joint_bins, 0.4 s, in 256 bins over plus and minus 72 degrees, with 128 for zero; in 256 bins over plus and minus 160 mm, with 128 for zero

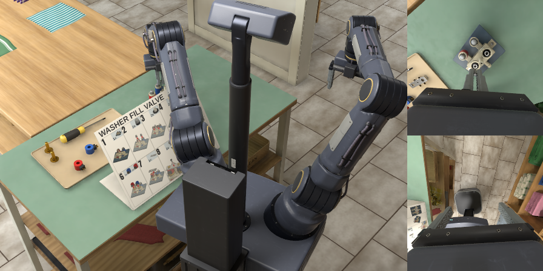R joints -14 14 11 86 -21 89 27, 418 -152 364, 0 0 -100, 0 -100 0, 110. L joints 30 38 -21 67 -1 62 -4, 434 588 121, 0 -1 -100, 66 -75 0, 7. Torso joints 585. Base. Camera -909 -441 1383, 62 39 -68, 51 -86 -2

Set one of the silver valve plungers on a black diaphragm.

128 128 128 128 128 128 128 255 128 142 130 112 130 131 133 0 128 128 128 128
